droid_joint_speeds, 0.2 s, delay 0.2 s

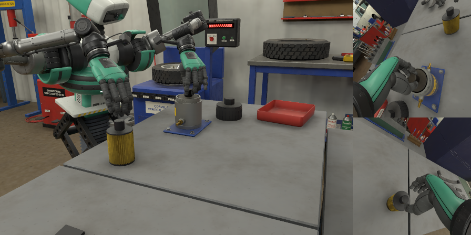R joints 116 60 -90 103 -107 75 -132, 594 -249 154, 0 1 -100, 100 -6 0, 47, tips 15 15 125, 21 78 126, 4 77 125, -12 78 122, -27 81 109. L joints 138 46 -115 113 90 -53 44, 530 79 138, -1 -2 -100, -90 44 1, 16, tips 15 -30 124, 26 -60 127, 3 -61 126, -13 -53 122, -28 -99 105. Torso joints 180. Base. Camera 1255 -670 369, -69 66 -30, 69 72 -2

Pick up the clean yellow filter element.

[-0.13, 0.03, -0.06, 0.05, -0.13, -0.14, 0.07, 0.65, 0.000, 0.010, 0.000, 0.000, -0.017, 0.000, 0.000, -0.015, 0.000, 0.000, -0.014, 0.000, 0.000, -0.012, 0.000, 0.07, -0.02, 0.06, -0.08, 0.15, -0.09, -0.09, 0.98, 0.000, 0.000, 0.000, 0.000, 0.000, 0.000, 0.000, 0.000, 0.000, 0.000, 0.000, 0.000, -0.001, 0.010, 0.004, 0.001, 0.000, 0.000, 0.00]
